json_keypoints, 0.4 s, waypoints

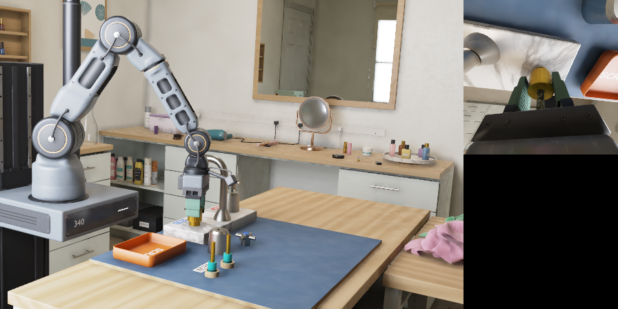R 386 178 84, 0 0 -100, 33 -94 0, 39. Base. Camera 1169 -1076 470, -47 87 -15, 87 48 5
{"arm": {"points": [385.9, 177.5, 203.9, 376.2, 205.6, 83.9, 396.0, 149.6, 83.9]}, "base": [0.0, 0.0, 0.000]}

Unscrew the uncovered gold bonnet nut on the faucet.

{"arm": {"points": [384.6, 178.0, 203.8, 390.4, 214.8, 83.8, 380.2, 141.2, 83.7]}, "base": [0.0, 0.0, -0.001]}
